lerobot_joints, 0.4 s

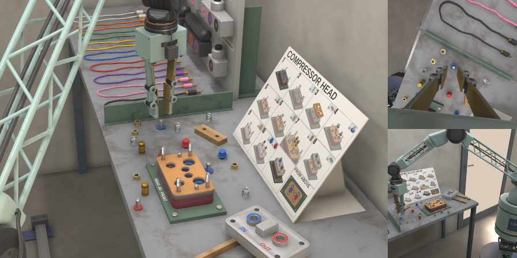R joints 72 54 71 0 55 -51, 329 -911 73, -1 1 -100, -36 -93 -1, 34. Torso joints 99. Base. Camera -591 392 930, 45 -74 -50, -84 -54 3
{"j1.pos": 71.8, "j2.pos": 54.4, "j3.pos": 71.1, "j4.pos": -0.1, "j5.pos": 55.2, "j6.pos": -50.8, "grip.pos": 19, "t1.pos": 98.7, "forward.pos": 0.0, "left.pos": 0.0, "turn_left.pos": 0.0}

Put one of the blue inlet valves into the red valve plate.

{"j1.pos": 71.7, "j2.pos": 55.0, "j3.pos": 70.9, "j4.pos": -0.1, "j5.pos": 54.2, "j6.pos": -51.3, "grip.pos": 19, "t1.pos": 98.8, "forward.pos": -0.1, "left.pos": 0.0, "turn_left.pos": 0.0}
